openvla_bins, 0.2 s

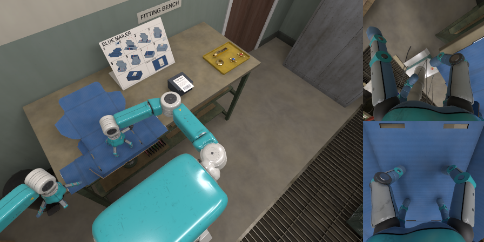R -323 131 1038, -3 52 85, -11 84 -52, 92, tips 0 -53 123, 53 0 123, 0 53 123, -53 0 123. L -526 341 856, -14 61 78, -75 -58 31, 36, tips 0 25 112, 91 0 113, 0 -24 111, -95 0 110. Base. Camera 1820, 3 -52 -85

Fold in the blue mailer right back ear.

129 122 118 128 128 128 187 128 128 128 128 128 128 128 128 128 128 128 128 128 123 119 128 128 128 73 128 128 128 129 128 127 128 128 128 128 128 128 128 128 128
